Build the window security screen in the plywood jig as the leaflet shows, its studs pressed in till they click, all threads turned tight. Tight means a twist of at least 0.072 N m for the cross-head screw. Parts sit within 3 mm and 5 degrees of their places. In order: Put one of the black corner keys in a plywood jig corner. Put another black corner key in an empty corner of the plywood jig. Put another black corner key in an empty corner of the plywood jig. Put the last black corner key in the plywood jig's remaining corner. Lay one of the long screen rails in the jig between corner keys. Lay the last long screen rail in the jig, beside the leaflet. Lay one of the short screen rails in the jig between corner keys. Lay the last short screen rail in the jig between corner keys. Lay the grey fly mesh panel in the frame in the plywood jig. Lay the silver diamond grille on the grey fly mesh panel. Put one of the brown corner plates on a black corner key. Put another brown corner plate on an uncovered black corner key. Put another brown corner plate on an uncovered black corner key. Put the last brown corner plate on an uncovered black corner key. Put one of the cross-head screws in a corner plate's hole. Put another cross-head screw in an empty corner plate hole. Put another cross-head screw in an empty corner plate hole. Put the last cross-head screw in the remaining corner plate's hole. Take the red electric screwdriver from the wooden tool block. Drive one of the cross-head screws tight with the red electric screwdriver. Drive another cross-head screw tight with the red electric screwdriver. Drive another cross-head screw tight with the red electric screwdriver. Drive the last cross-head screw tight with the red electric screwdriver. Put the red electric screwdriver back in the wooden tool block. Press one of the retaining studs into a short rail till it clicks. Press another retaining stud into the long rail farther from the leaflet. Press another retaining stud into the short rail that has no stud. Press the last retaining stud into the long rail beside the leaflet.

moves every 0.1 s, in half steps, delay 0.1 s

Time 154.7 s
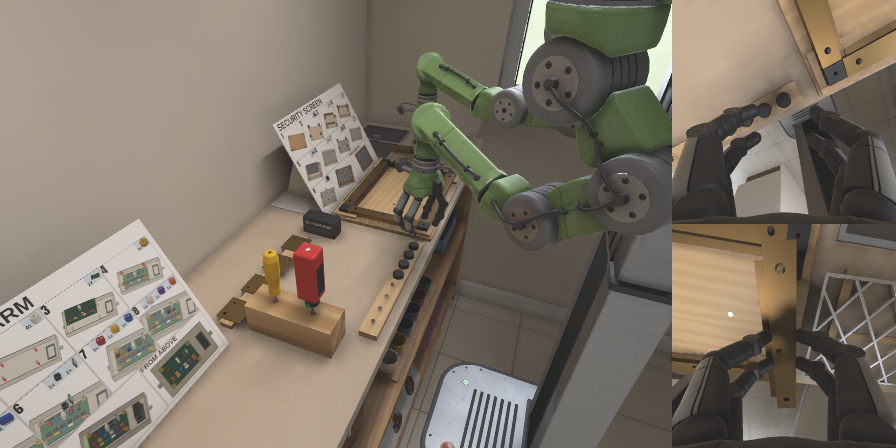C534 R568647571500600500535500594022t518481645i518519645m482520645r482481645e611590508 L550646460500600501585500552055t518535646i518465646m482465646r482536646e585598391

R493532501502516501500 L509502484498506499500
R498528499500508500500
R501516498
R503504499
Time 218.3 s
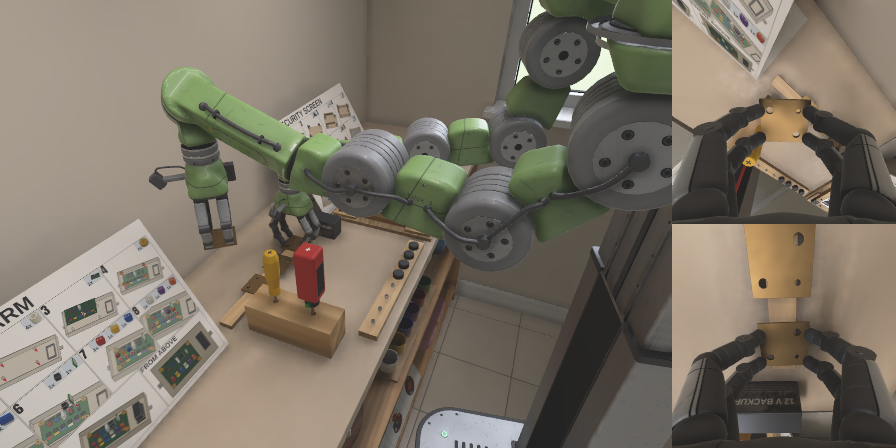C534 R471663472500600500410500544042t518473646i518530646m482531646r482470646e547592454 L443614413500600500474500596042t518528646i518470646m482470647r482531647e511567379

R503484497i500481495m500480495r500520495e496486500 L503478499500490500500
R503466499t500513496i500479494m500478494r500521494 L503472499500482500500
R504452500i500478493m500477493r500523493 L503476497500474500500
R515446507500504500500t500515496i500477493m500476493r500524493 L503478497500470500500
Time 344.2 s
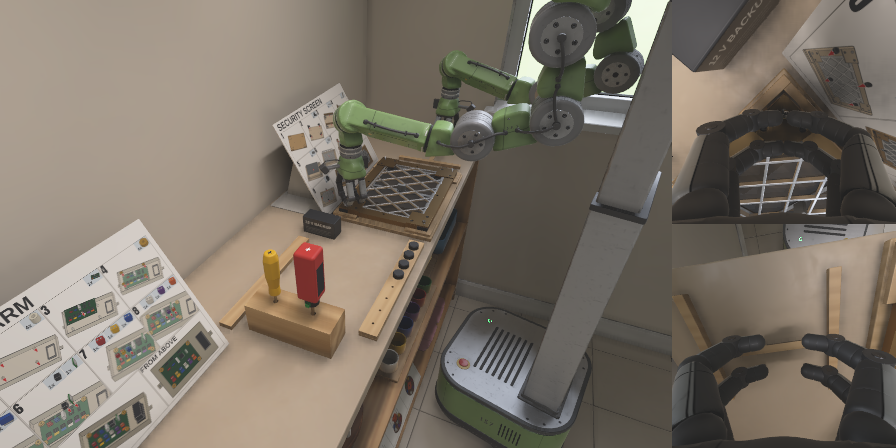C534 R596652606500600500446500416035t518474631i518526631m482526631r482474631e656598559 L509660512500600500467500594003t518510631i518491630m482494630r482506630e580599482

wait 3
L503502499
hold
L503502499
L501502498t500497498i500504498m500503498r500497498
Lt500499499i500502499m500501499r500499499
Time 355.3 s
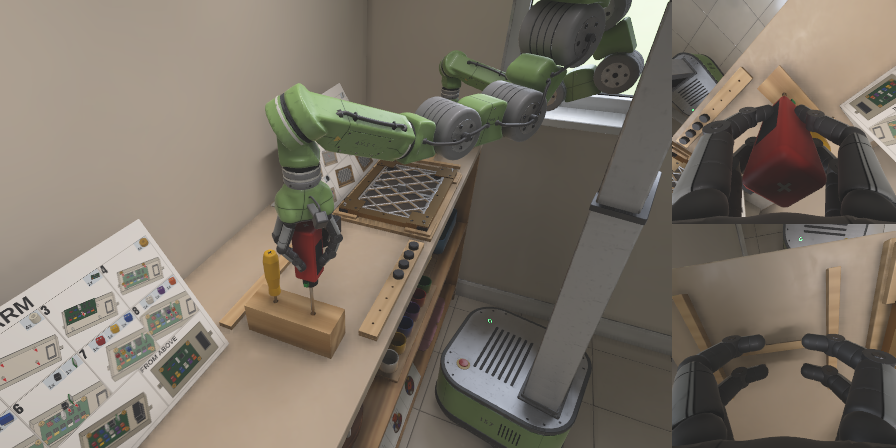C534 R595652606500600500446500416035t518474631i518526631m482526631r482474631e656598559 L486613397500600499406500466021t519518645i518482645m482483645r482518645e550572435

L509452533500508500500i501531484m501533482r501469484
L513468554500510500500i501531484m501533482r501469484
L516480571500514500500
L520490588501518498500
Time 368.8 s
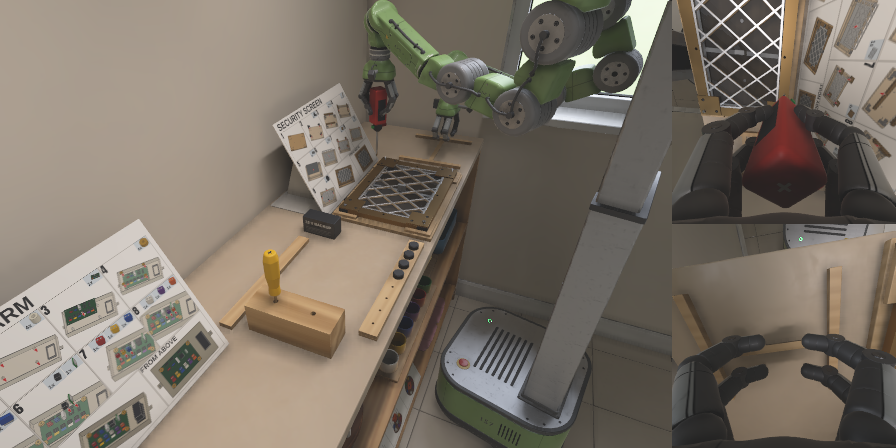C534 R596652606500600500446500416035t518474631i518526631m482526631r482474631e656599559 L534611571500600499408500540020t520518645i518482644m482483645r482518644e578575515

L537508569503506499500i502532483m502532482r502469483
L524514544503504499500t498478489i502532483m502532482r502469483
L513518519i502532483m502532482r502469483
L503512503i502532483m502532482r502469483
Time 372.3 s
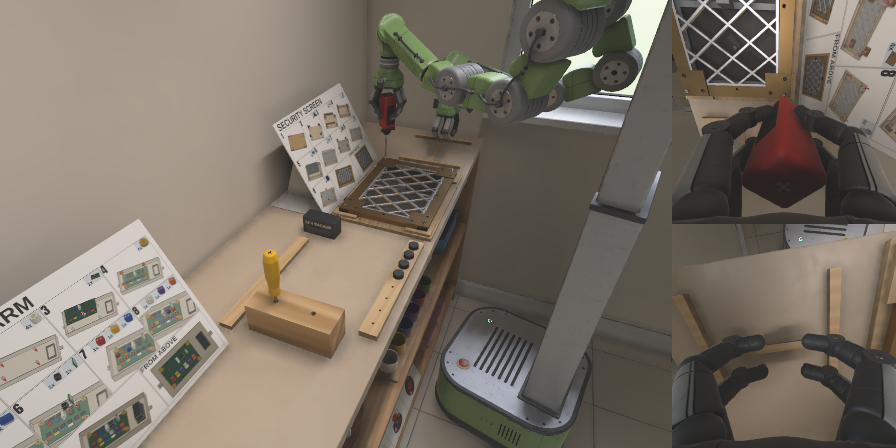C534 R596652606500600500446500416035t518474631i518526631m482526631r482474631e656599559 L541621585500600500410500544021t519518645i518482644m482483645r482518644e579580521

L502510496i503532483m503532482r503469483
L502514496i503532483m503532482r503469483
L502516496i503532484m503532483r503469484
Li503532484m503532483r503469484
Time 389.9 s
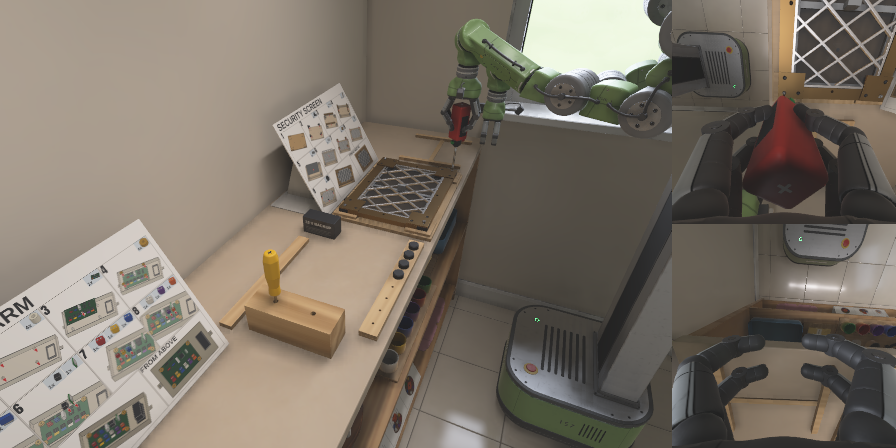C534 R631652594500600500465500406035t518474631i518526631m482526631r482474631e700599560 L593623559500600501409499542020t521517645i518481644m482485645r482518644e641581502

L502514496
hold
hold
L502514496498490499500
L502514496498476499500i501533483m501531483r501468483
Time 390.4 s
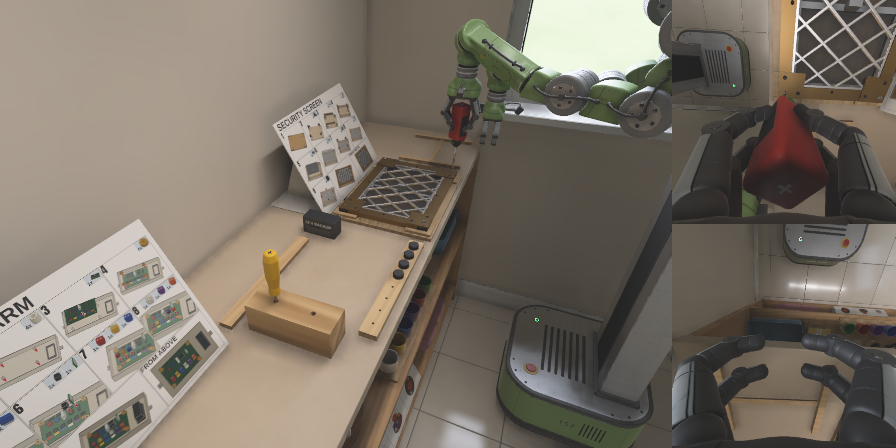C534 R631652594500600500465500406035t518474631i518526631m482526631r482474631e700599560 L593623559500600501409500541020t521517645i518481644m482484645r482518644e641581502

L502514496500472500500t497479490i501533483m501531483r501468483
L502514496500474500500i501532484m501531483r501469484
L502514496498484499500i501532484m501531483r501469484
L503512497i502532484m502531483r502469484
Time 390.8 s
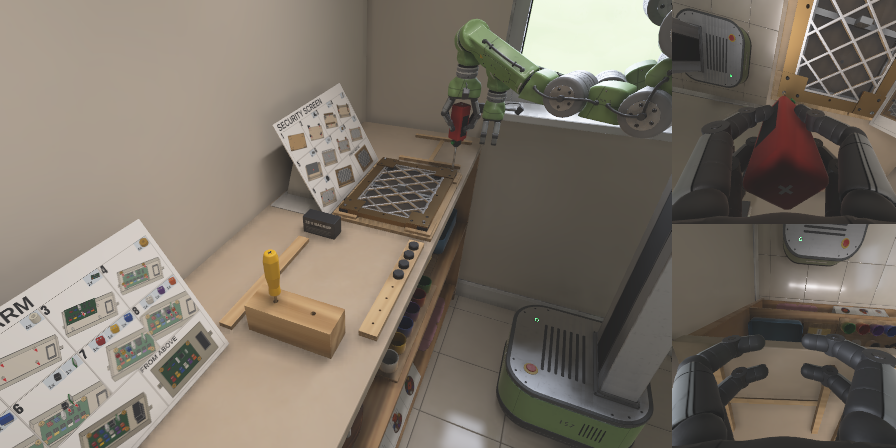C534 R631652594500600500465500406035t518474631i518526631m482526631r482474631e700599560 L593623559500600501402499521020t520518645i518482644m482484645r482518644e640582502

L503506497i502532484m502531483r502469484
L502500496i502532484m502531483r502469484
L502492496i502532484m502531483r502469484
L502484496i502532484m502531483r502469484
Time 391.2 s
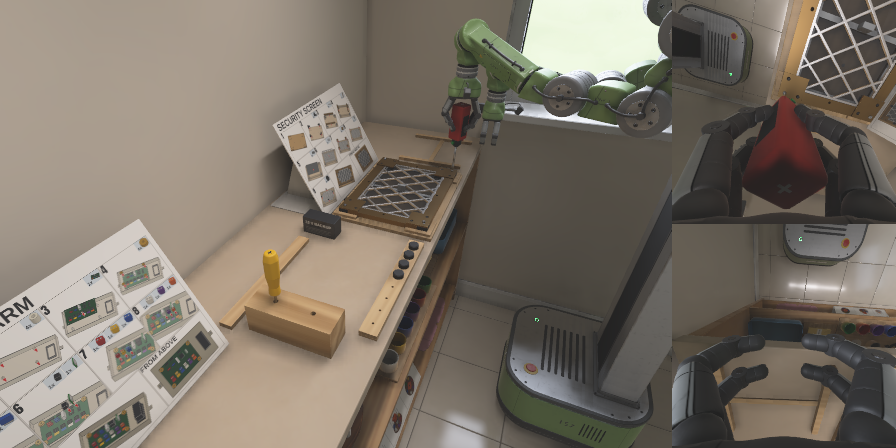C534 R630653594500600500465500406035t518474631i518526631m482526631r482474631e700599560 L593623559500600500402500521020t520518645i518482644m482484645r482518644e640582502

L503474497i502532484m502531483r502469484
Re497502501 L503472497i502532484m502531483r502468484e498476499
Re497504501 L503476497i502532484m502531483r502468484e498474499
Re497504501 L501482498i502532484m502531483r502468484e498480499
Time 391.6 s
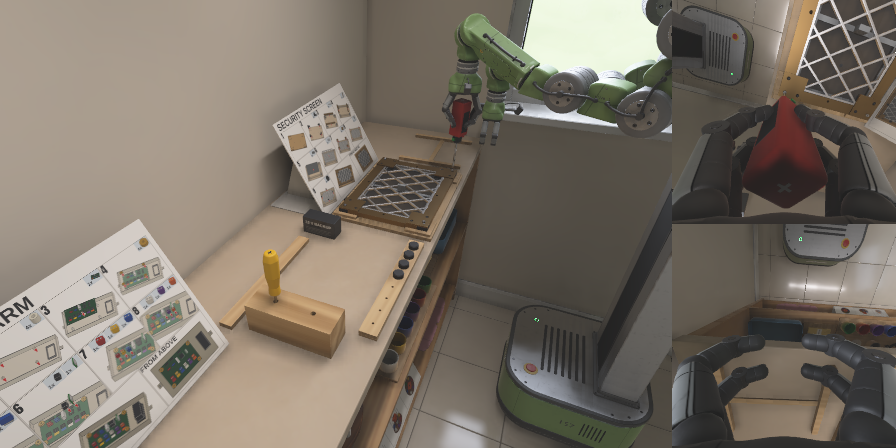C534 R631652594500600500465500406035t518474631i518526631m482526631r482474631e700599560 L593618559500600500402500521020t520518645i518482644m482484645r482518644e641578502

L501490498i502532484m502531483r502468483e497492503
Li502532484m502531483r502468483e497498503
Li502532484m502531483r502468483
Li502532484m502531483r502468483
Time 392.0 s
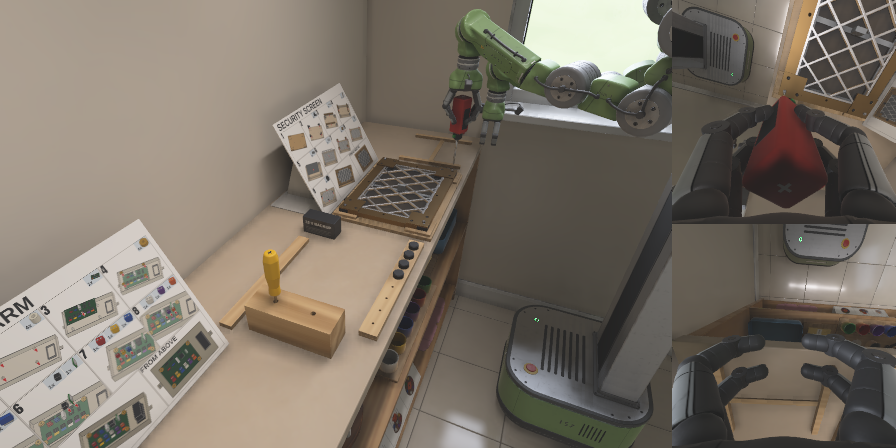C534 R630652594500600500465500406035t518474631i518526631m482526631r482474631e700600560 L593617559500600500402500521020t520518645i518482644m482484645r482518645e641577502

Li502532484m502531483r502468483
Li502532484m502531483r502468483
Li502532484m502531483r502468483
Li502532484m502531483r502468483
Re497510501 L500496496500498500500i502532484m502531483r502468483
L494486480500496500500i502532484m502531483r502468483
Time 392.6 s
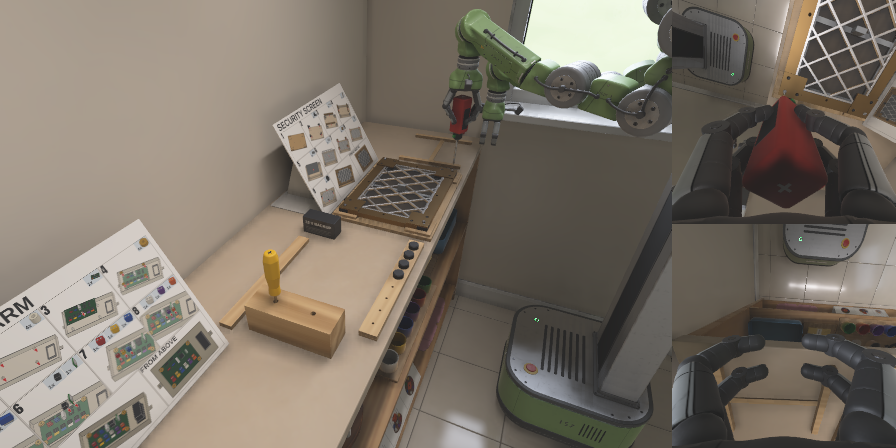C534 R630652594500600500465500406035t518474631i518526631m482526631r482474631e700600560 L593617559500600500402500520020t520518645i518482644m482484645r482518645e640577502

L485478460500492500500i503532484m503531483r503468483
L471476439502488501500i503532484m503531483r503468483
L464482420500484500500i503532484m503531483r503468483
L458484409500482500500i503532484m503531483r503468483
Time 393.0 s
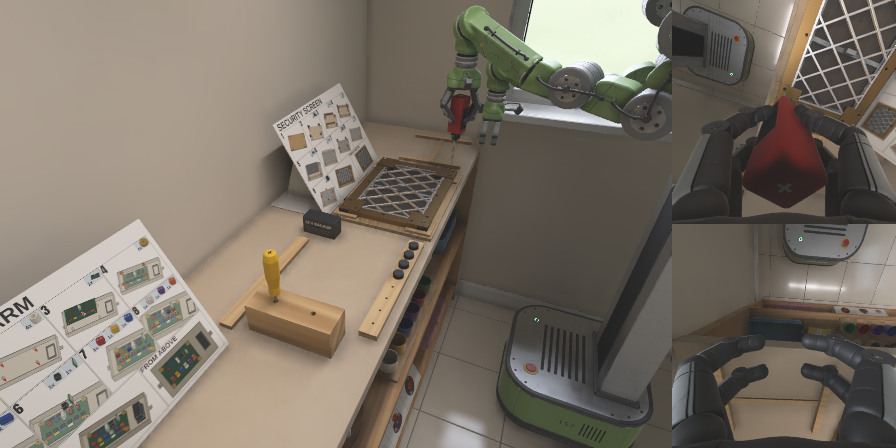C534 R631652594500600500465500406035t518474631i518526631m482526631r482474631e700601560 L587613547500600500401500512020t520518645i518482644m482484645r482518645e640575496

L455486405500482500500i503532484m503531483r503468483
L453490404498480499500i503532484m503531483r503468483
L454492403498480499500i503532484m503531483r503468483
L454492403498480499500i503532484m503531483r503468483
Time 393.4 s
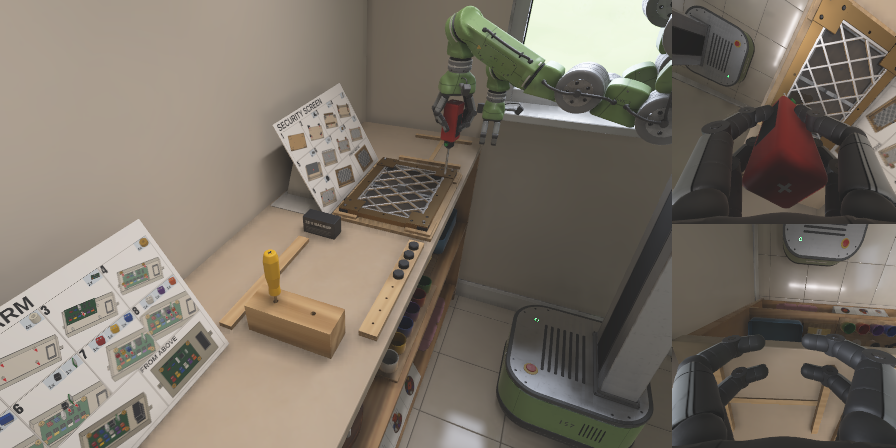C534 R630652594500600500465500406035t518474631i518526631m482526631r482474631e699601560 L577611527500600501400500497020t520518645i518482644m482484645r482518645e638574486

L454494403498480499500i503532484m503531483r503468483
L454496403499480502500i503532484m503531483r503468483
L456498403499480502500i503532484m503531483r503468483
L456498403497480501500i503532484m503531483r503468483
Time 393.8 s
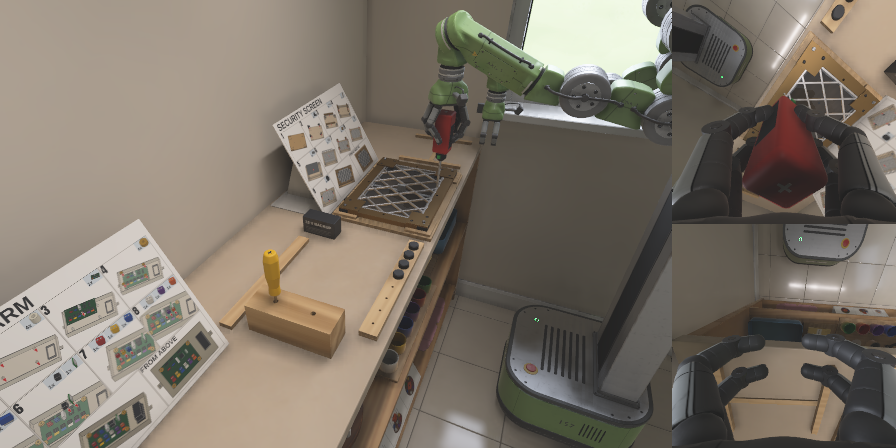C534 R630652594500600500465500406035t518474631i518526631m482526631r482474631e700601560 L567611506500600501402500482020t520518645i518482644m482484645r482518645e635574479

L455502405498482499500i503532484m503531483r503468483
L460506414500482500500i503532484m503531483r503468483
L465508427499484502500i503532484m503531483r503468483
L479514453499490502500i503532484m503531483r503468483
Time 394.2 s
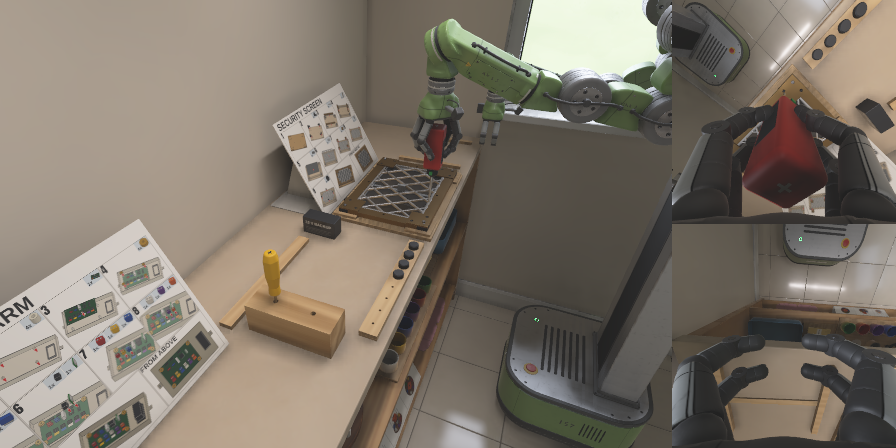C534 R630652594500600500465500406035t518474631i518526631m482526631r482474631e700601560 L558613487501600501405501469020t520518645i518482644m482484645r482518645e629574472

L494518475i503532484m503531483r503468483
L500512491i503532484m503531483r503468483
Li503532484m503531483r503468483
Li504532484m504531483r504468483
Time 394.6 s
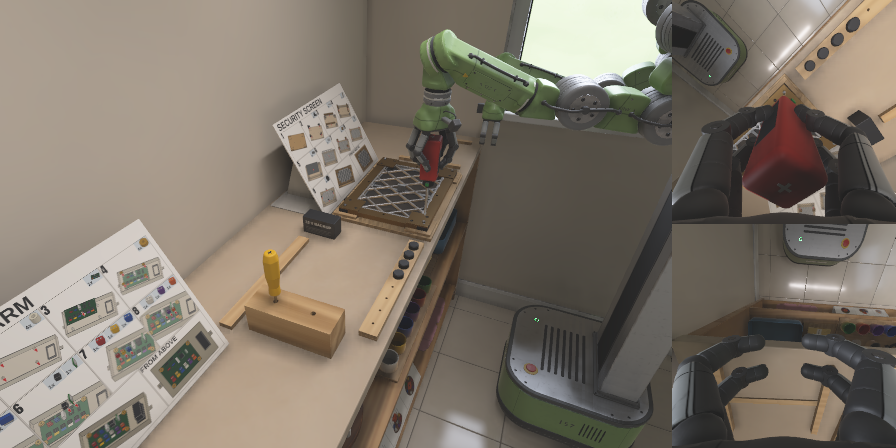C534 R630652594500600500465500406035t518474631i518526631m482526631r482474631e700601560 L556616484500600501405501468020t520518645i518482644m482484645r482518645e629577471

Li504532484m504531483r504468483
Li504532484m504531483r504468483
Lt497479490i504532483m504531482r504468482
Li504532483m504531482r504468482
Li504532483m504531482r504468482
Li504532484m504531483r504468483
Li504532484m504531483r504468483
Li504532484m504531483r504468483
Li504532483m504531482r504468482
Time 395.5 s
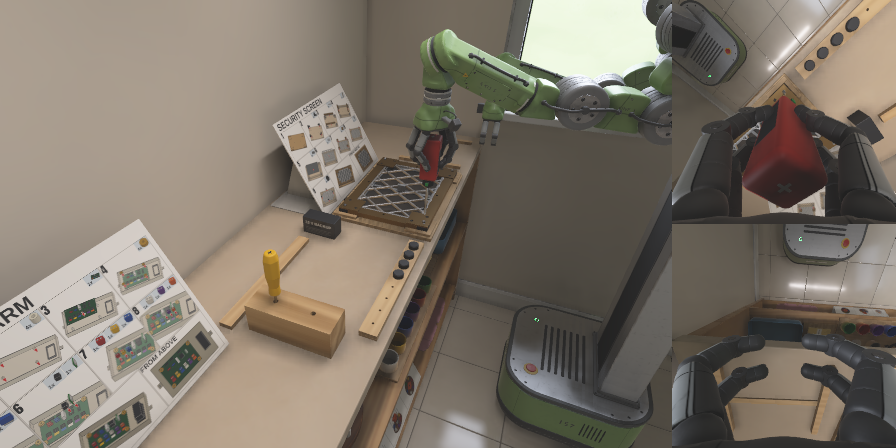C534 R630652594500600500465500406035t518474631i518526631m482526631r482474631e700601560 L556616484500600501405500468021t520518645i518482644m482484645r482517644e629577471

Li504532483m504531482r504468482
Li504532483m504531482r504468482
Li504532483m504531482r504468482
Li504532483m504531482r504468482
L504496502i504532483m504531482r504468482
L505496502i504532483m504531482r504468482
Li504532483m504531482r504468482
Li504532483m504531482r504468482
Li504532484m504531483r504468482
Li504532484m504531483r504468482
L504502502i504532483m504531482r504468482
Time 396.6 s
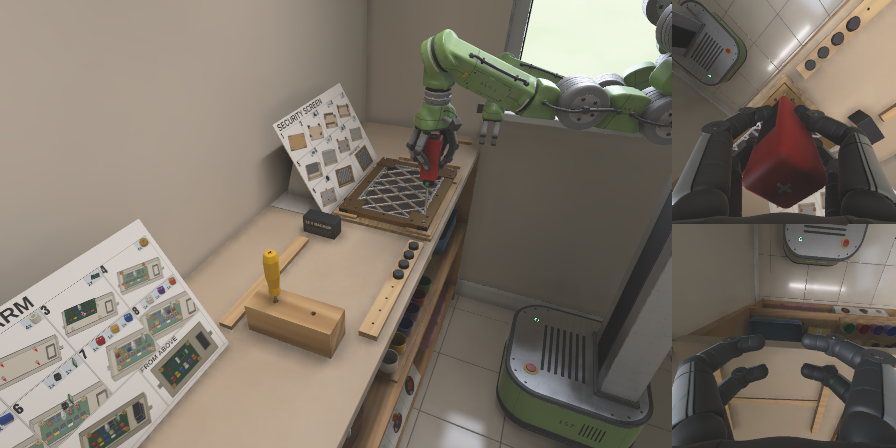C534 R630652594500600500465500406035t518474631i518526631m482526631r482474631e700601560 L556616485500600501405500468021t520518645i518482644m482484645r482517644e629577471

L503514503i504532483m504531482r504468482
L505520504497500501500i504532483m504531482r504468482
L504516502i504532484m504531483r504468482
L503508499i504532484m504531483r504468482
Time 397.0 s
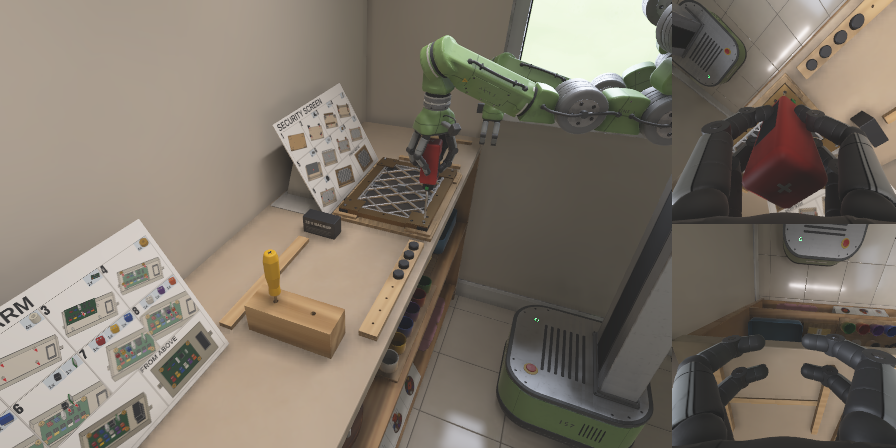C534 R630652594500600500465500406035t518474631i518526631m482526631r482474631e700601560 L557620485500600499405500468021t520518645i518482644m482484645r482517644e629580472

L503506499i505532483m505531482r504468482
L504504500i505532483m505531482r504468482
L504502500i505532483m505531482r505468482
L502502501i505532483m505531482r505468482
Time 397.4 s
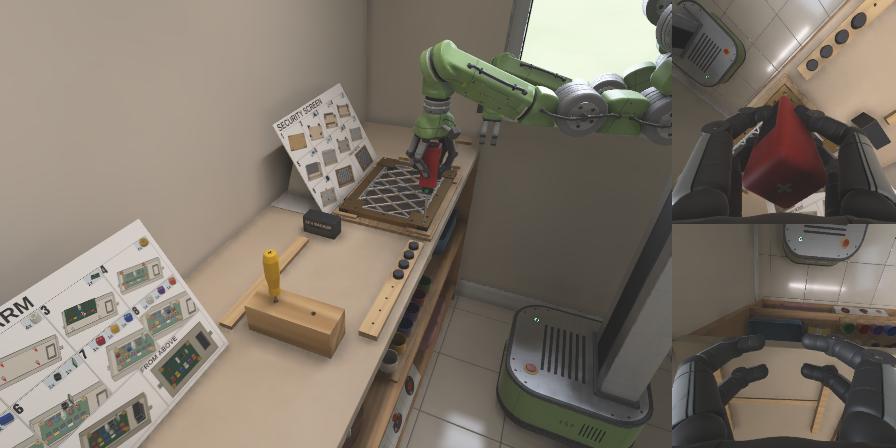C534 R630652594500600500465500406035t518474631i518526631m482526631r482474631e700601560 L557621485500600500405500468021t520518645i518482644m482484645r482517644e630581472

L503506499i505532483m505531482r505468482
L503510499i505532483m505531482r505468482
L503512499i505532483m505531482r505468482
L503514499i505532484m505532483r505468482
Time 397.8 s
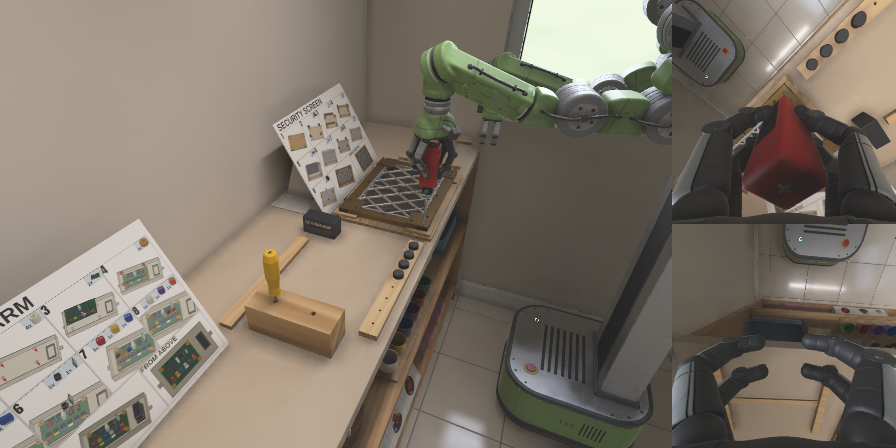C534 R631652594500600500465500406035t518474631i518526631m482526631r482474631e699601560 L557622485499600500405499468021t520518645i518482644m482484645r482517644e630581472

L503516499i505532484m505532483r505468482
Li505532484m505532483r505468482
Li505532484m505532483r505468482
L503516497i505532484m505532483r505468482
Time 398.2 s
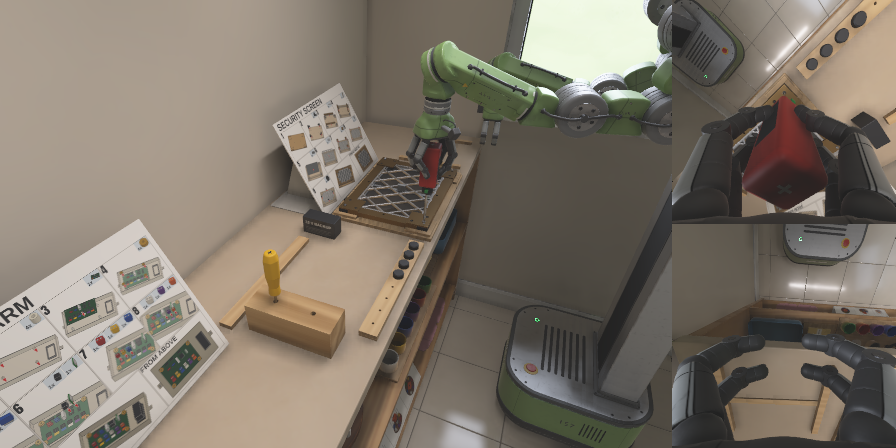C534 R631652594500600500465500406035t518474631i518526631m482526631r482474631e699601561 L557622485499600499405499468021t520518645i518482644m482484645r482517644e629582472

Li505532484m505532483r505468482
Li505532484m505532483r505468482
Li505532484m505532483r505468483
Li505532484m505532483r505468482
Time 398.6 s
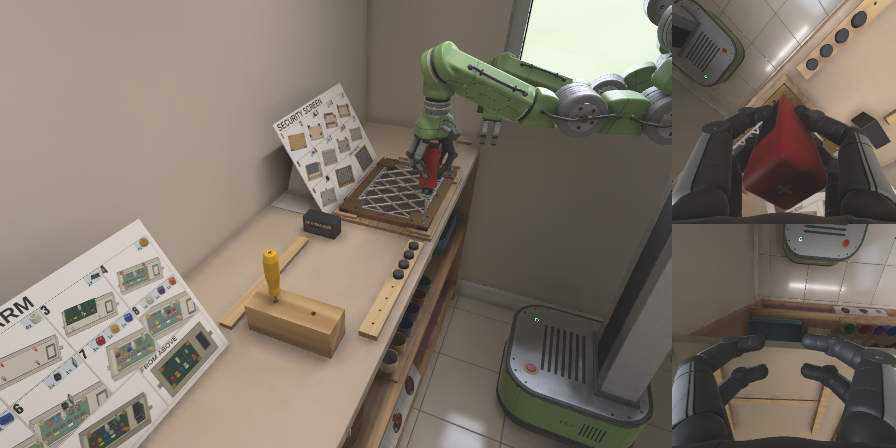C534 R631652594500600500465500406035t518474631i518526631m482526631r482474631e699601561 L557622485499600500405499468021t520518645i518482644m482484645r482517644e629582472

Li505532484m505532483r505468482
Li505532484m505532483r505468482
L503516499i505532484m505532483r505468483
Li505532484m505532483r505468482
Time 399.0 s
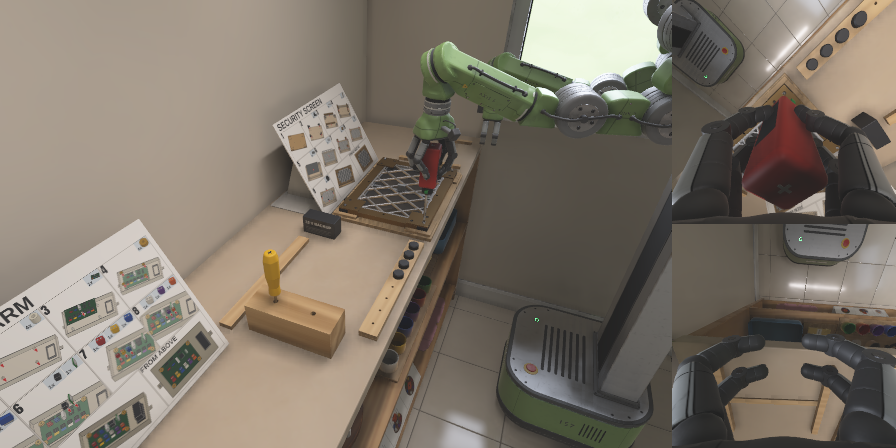C534 R631652594500600500465500406035t518474631i518526631m482526631r482474631e699601561 L557622485499600500405499468021t520518645i518482644m482484645r482517644e629582472

L503514497501500498500i505532484m505532482r505468482
Li505532484m505532482r505468482
Li505532484m505532482r505468482
L503514499i505532484m505532483r505468482
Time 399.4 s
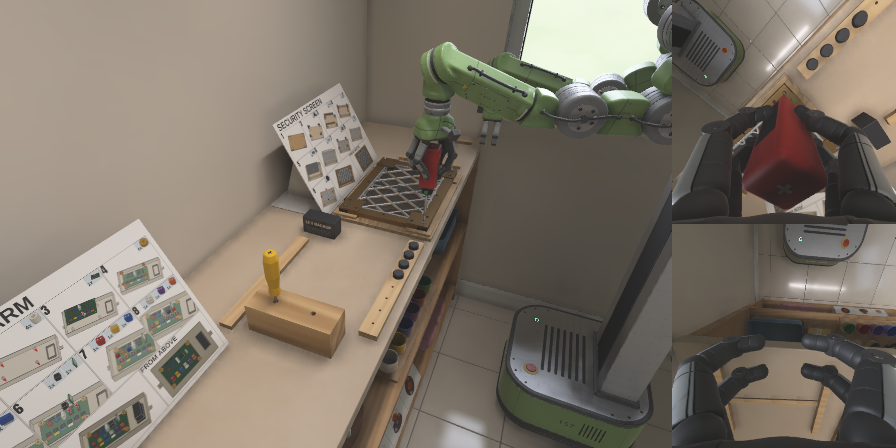C534 R631652594500600500465500406035t518474631i518526631m482526631r482474631e699601561 L556622485499600500405499468021t520518645i518482644m482484645r482517644e629582472

Li505532484m505532483r505468482
Li505532484m505532483r505468482
Li505532484m505532483r505468482
L503514497i505532484m505532483r505468482
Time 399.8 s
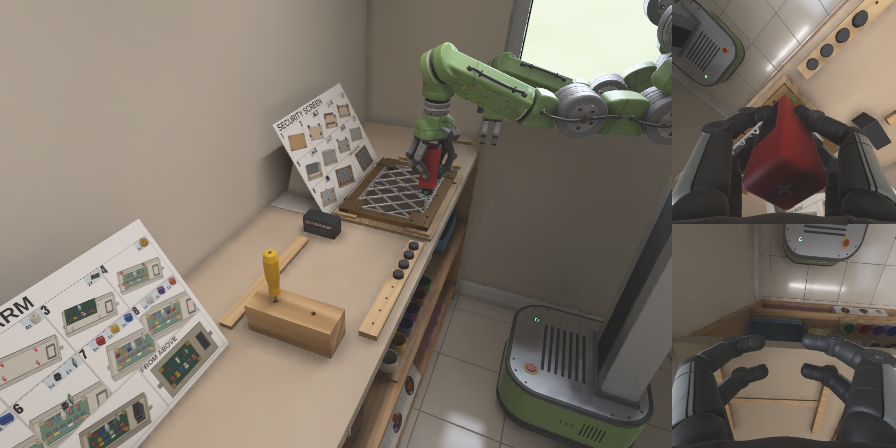C534 R631652594500600500465500406035t518474631i518526631m482526631r482474631e699601560 L556622485499600500405499468021t520518645i518482644m482484645r482517644e629582472

Li506532484m506532483r505468482
Li506532484m506532483r505468482
Li506532484m506532483r505468482
Lt497479491i506532484m506532483r506468482
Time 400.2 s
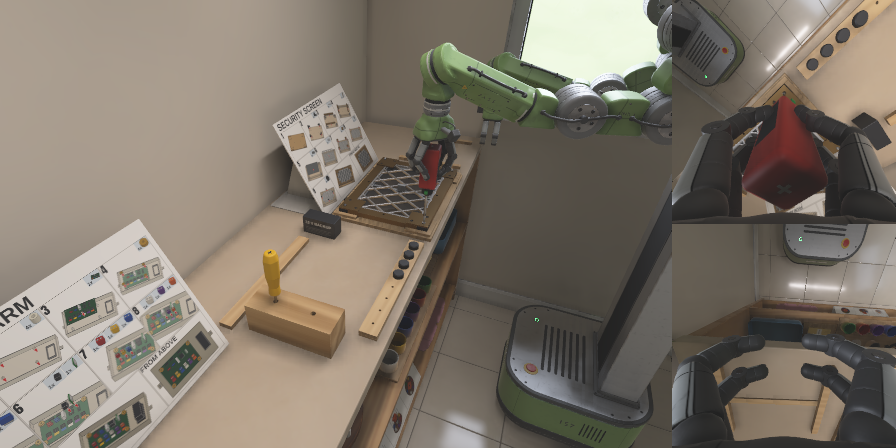C534 R631652594500600500465500406035t518474631i518526631m482526631r482474631e699601560 L556623485499600500405499468021t520518645i518482644m482484645r482517644e629582472

Li506532484m506532483r506468482
Li506532484m506532483r506468482
L504512500i506532484m506532482r506468482
Li506532484m506532482r506468482
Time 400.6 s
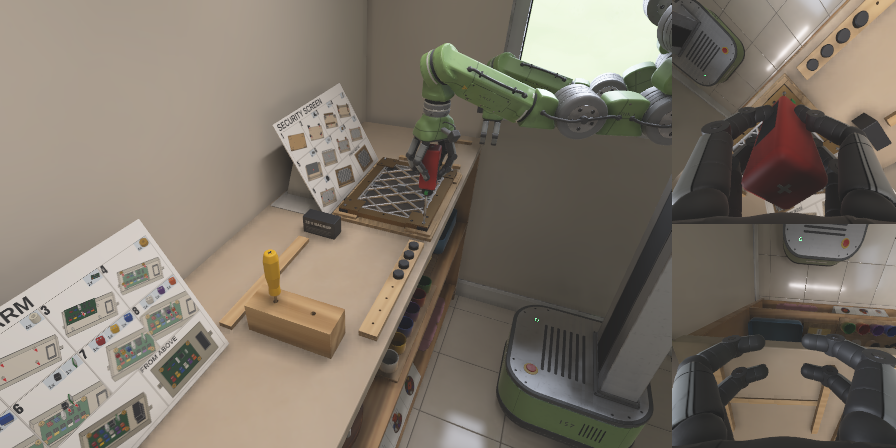C534 R631652594500600500465500406035t518474631i518526631m482526631r482474631e699601560 L557623485499600500406499467021t520518645i518481644m482484645r482517644e630582472

Lt497479490i506532484m506531483r506468482
Li506532484m506531483r506468482
Li506532484m506531483r506467482
Li506532484m506531483r506467482
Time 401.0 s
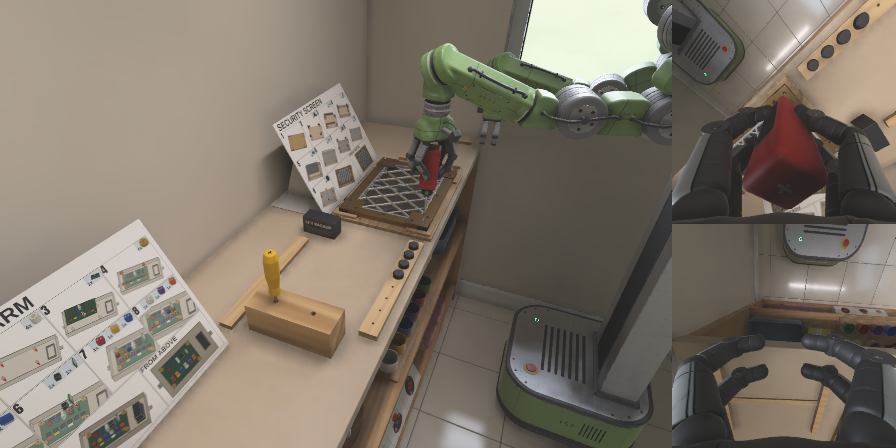C534 R631652594500600500465500406035t518474631i518526631m482526631r482474631e699601560 L557623485499600500406499465020t520518645i518481644m482484645r482518644e630582472

Li506532484m506531483r506467482
L503514499i506532484m506531483r506467482
Li506532484m506531483r506467482
Li506533484m506531483r506467482
Li506532484m506531483r506467482
Li506532484m506531483r506467482
Li506533484m506531483r506467482
Li506533484m506531483r506467482
L504514500501500498500i506533484m506531483r506467482
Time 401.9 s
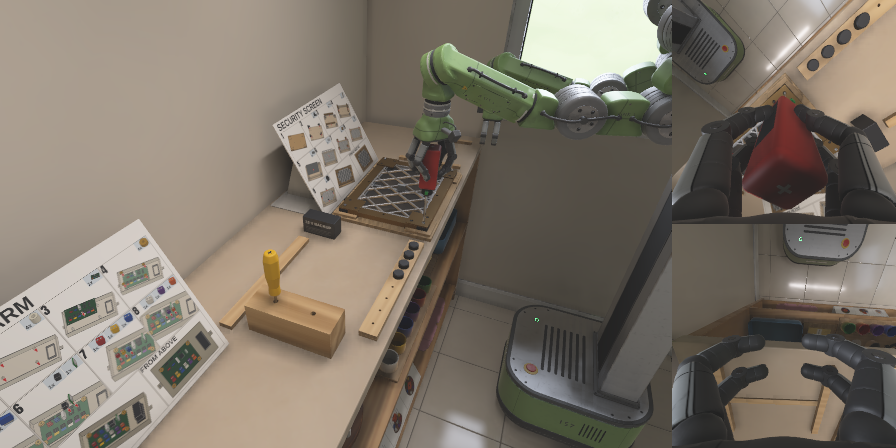C534 R631652594500600500465500406035t518474631i518526631m482526631r482474631e699601561 L556623485499600500406499465020t520518645i518481644m482484645r482518644e629582472

L504514500501486498500i506533484m506531483r506467482
L503514499499476497500i507532484m507531483r506467482
L503514499498472499500i507532484m507531483r506467482
L503514499500476500500i507532484m507531483r506468482
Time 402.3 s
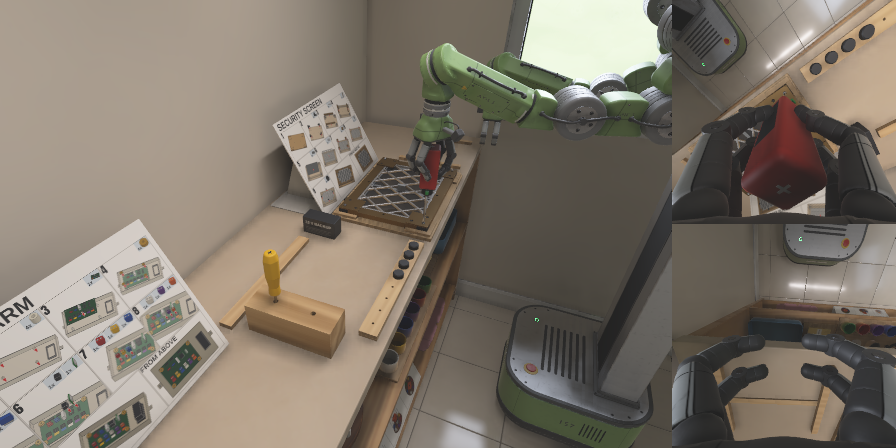C534 R631652594500600500465500406035t518474631i518526631m482526631r482474631e699601561 L556623485499600499413499450021t519518645i518482644m482484645r482518644e629583472

L504512500501486498500i507532484m507531483r507468482
L503510497i507532484m507531483r507468482
L503504499i507532484m507531483r507468482
L503498499i507532484m507531483r507468482
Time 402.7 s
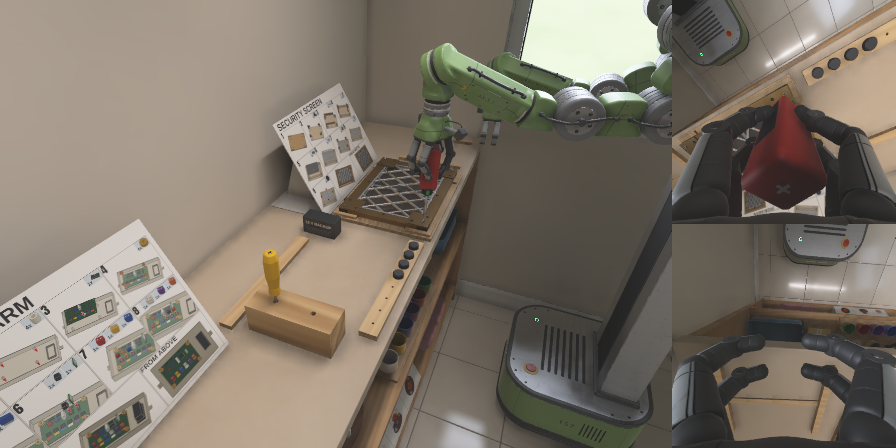C534 R631652594500600500465500406035t518474631i518526631m482526631r482474631e699601560 L556623485499600500417499445021t519518645i518482644m482484645r482518644e629583472

L503488499i507532484m507531483r507468482
L503480499i507532484m507531483r507468482
L504472500i507532484m507531483r507468482
L504472500i507532484m507532483r507468482
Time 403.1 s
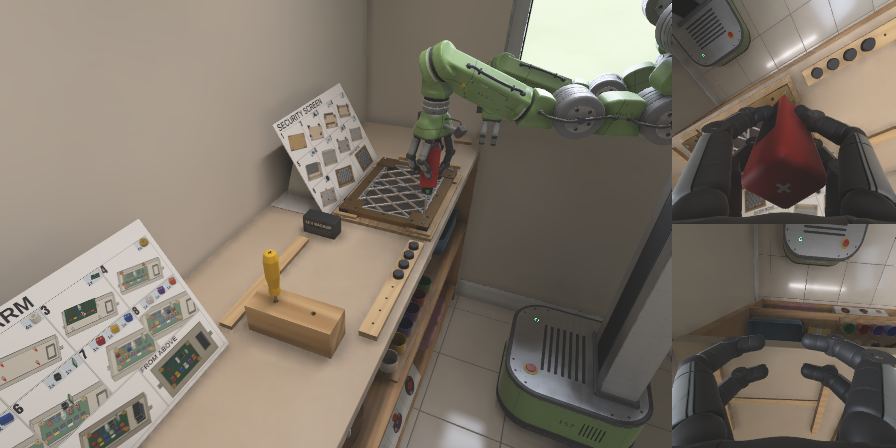C534 R630652594500600500465500406035t518474631i518526631m482526631r482474631e700601560 L556620485500600500417500445021t519518645i518482644m482484645r482517644e629581472

L504478500i507532484m507532483r507468482
L503484499i507532484m507532483r507468482
Li507532483m507532482r507468481
Li507532483m507532482r507468481
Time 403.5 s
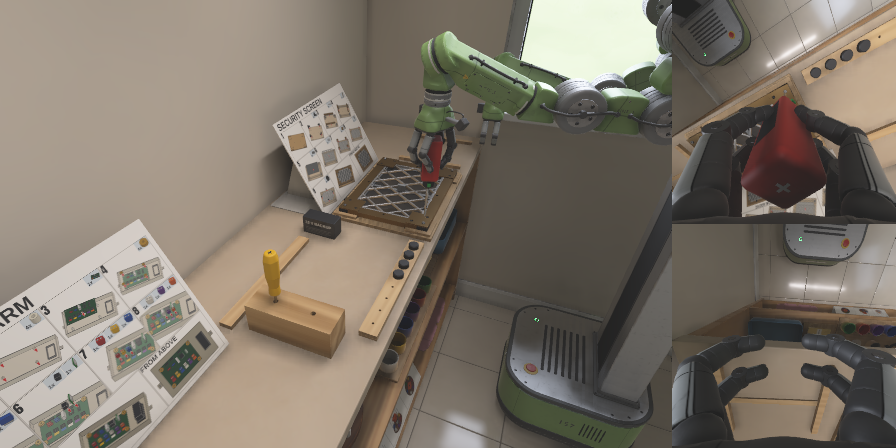C534 R630652594500600500465500406035t518474631i518526631m482526631r482474631e699601560 L557617485500600500417500445021t519518645i518482644m482484645r482517644e629579472

Li507532483m507532482r507468481
Li507532483m507532482r507468481
Li507532483m507532482r507468481
Li507532483m507532482r507468481
Li507532483m507532482r507468482
Li507532483m507532482r507468482
L502490501i507532483m507532482r507468481
